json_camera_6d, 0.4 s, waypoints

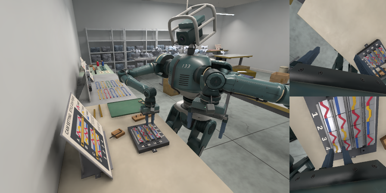R 33 170 935, 0 93 38, -94 13 -31, 26. L 239 132 574, 0 93 38, -82 -22 53, 110. Base. Camera 574, 0 -92 -38
{"right": {"position": [0.033, 0.170, 0.935], "rotation": [0.341, 0.352, -0.872, -0.940, 0.130, -0.315], "gripper": 0.026}, "left": {"position": [0.239, 0.132, 0.574], "rotation": [-0.574, 0.310, -0.758, -0.819, -0.217, 0.532], "gripper": 0.110}, "base": [0.000, 0.000, 0.000]}

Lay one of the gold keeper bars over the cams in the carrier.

{"right": {"position": [-0.038, 0.150, 0.968], "rotation": [-0.156, 0.379, -0.912, -0.988, -0.054, 0.146], "gripper": 0.026}, "left": {"position": [0.239, 0.132, 0.574], "rotation": [-0.574, 0.310, -0.758, -0.819, -0.217, 0.532], "gripper": 0.110}, "base": [0.000, 0.000, 0.000]}
